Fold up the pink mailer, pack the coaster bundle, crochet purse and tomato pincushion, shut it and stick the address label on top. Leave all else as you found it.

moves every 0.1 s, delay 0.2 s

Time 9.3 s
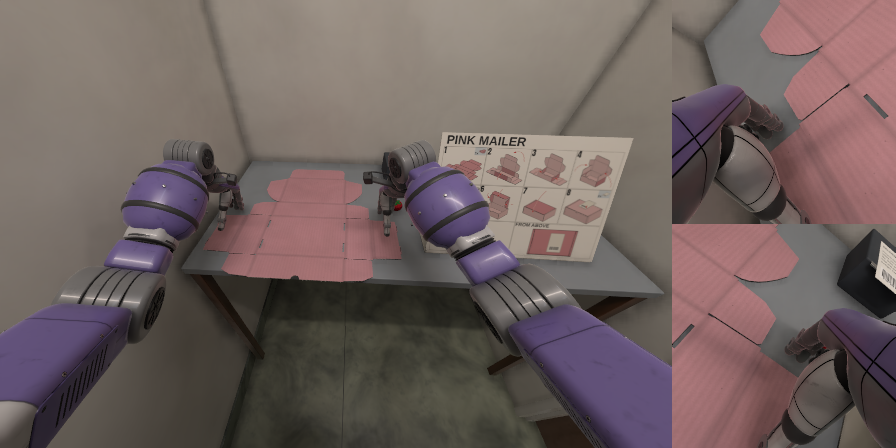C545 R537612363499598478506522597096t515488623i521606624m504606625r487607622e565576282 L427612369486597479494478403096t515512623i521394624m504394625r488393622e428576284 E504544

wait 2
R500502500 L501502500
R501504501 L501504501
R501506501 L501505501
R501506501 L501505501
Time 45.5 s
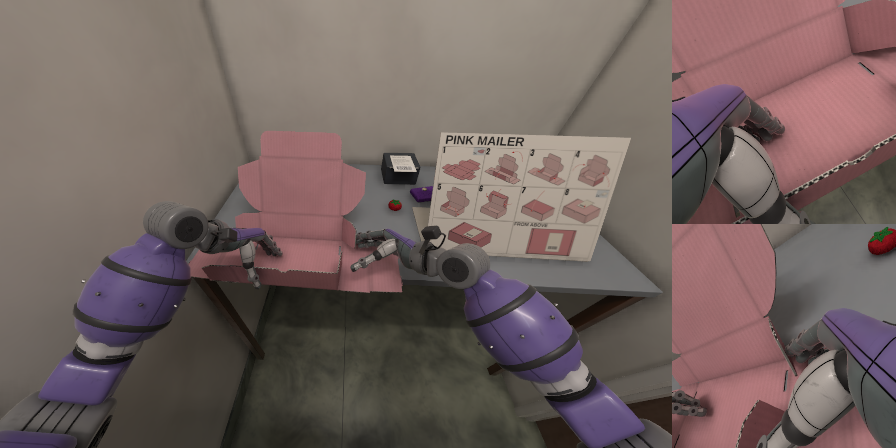C544 R514607332408540502512522597096t515488623i520605624m504606625r488607622e590597243 L462614327529593478479484404092t515505624i521399626m504397625r487397622e417597252 E504544

R503486503501500500500
R520485504i501500500 Lr487495499
R517491504i501501500
Lr487496499
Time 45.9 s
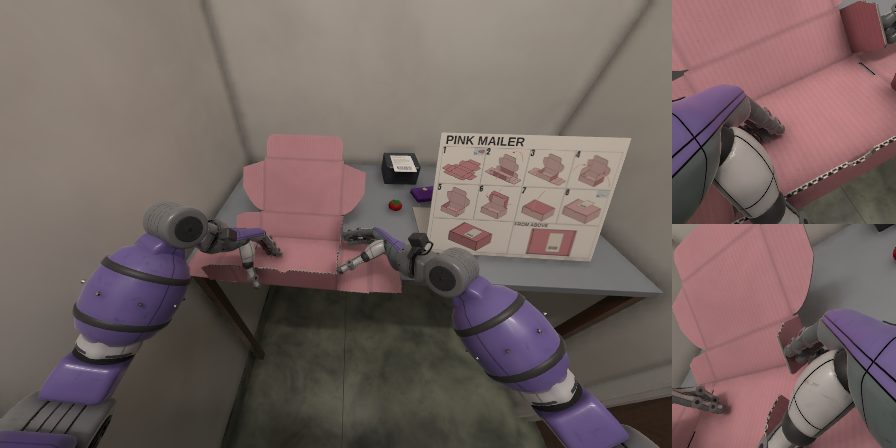C544 R510602331409541505512516598096t515488623i521604624m504606625r488607622e586600242 L462614327529593478479484404092t515505624i521399626m504397625r487396622e417597252 E504544

Ri500501500 Lt501500500
hold
hold
hold
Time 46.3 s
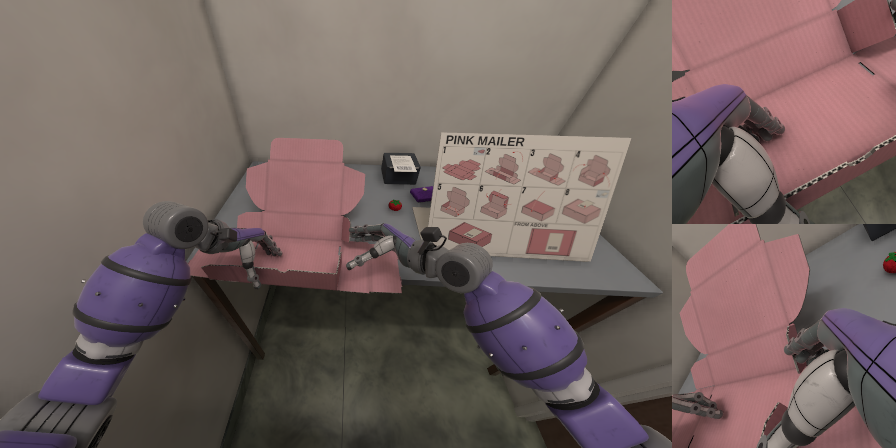C544 R513601331409540505512516598096t515488623i521605624m504606625r488607622e589598242 L462615327529593478479484404092t515505624i521399626m504397625r487396621e417597252 E504544

R500502503 Lr488497500
Lt500499500
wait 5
Lr488498501
hold
hold
hold
Lt501500500
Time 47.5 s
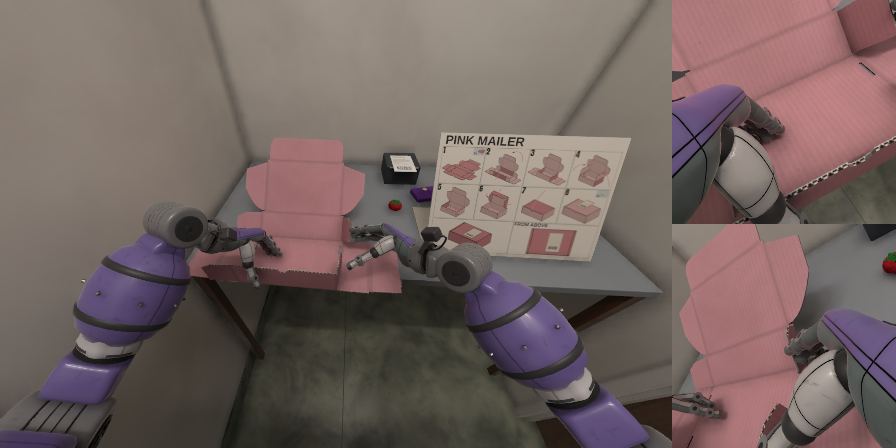C544 R513601331409540505512516598096t515488623i521605624m504606625r488607622e590598242 L462614327529593478479484404093t516505623i521399626m504397625r487396622e417597252 E504544

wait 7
R515495501501499499500t500508501i500496501m500496500r500496500
R532488500503497498500t500513501i500490501m500491500r500491500
R539485500504496497500t500508501i500489501m500488500r500489500 Lr488498500
R534487499505497497500t500505500i500492499m500489500r500490500
R523493496508498494500t500504500i500499499m500495500r500496500
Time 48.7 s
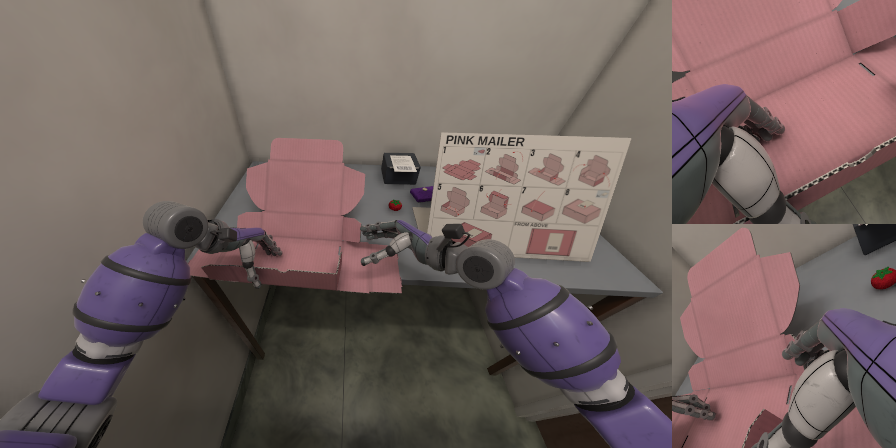C544 R523597330409542504510513599085t515498624i521597627m504600625r488600622e595594240 L462614327529593478479484404093t516506623i521399626m504397625r487397622e417597252 E504544

R511500492511499491500t500502500i500502500m501500500r500497500
R505502490513500490500t500511501i500496501m500497500
R504503490514500490500t500501500i500498500m500499500
R504503491514500491500t500508500i500496500m500497500
